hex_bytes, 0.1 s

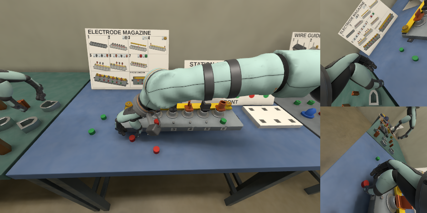R -89 305 223, 0 100 0, -98 0 22, 32, tips 13 17 104, 17 61 105, 3 62 105. L -358 209 254, 0 100 0, -16 0 -99, 35, tips 13 -15 105, 17 -63 106, 4 -63 105. Base. Head -3 18. Camera 345, 1 65 76, 100 -2 0

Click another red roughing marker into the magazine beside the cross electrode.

7FE7FB83D80080180EAD18008218008017DC8017FF7DB8028008008008008008008F5800800800800800800800800800800800800800800
